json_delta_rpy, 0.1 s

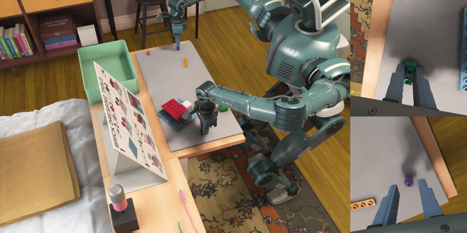R 406 -436 55, 0 0 -100, -26 -97 0, 31. L 469 113 28, 1 0 -100, 4 -100 0, 14. Base. Camera 789 861 1028, -17 -64 -75, -96 29 -3

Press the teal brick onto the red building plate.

{"left": {"position": {"x": 0.1, "y": -0.5, "z": 3.0}, "grip": 0.00}}
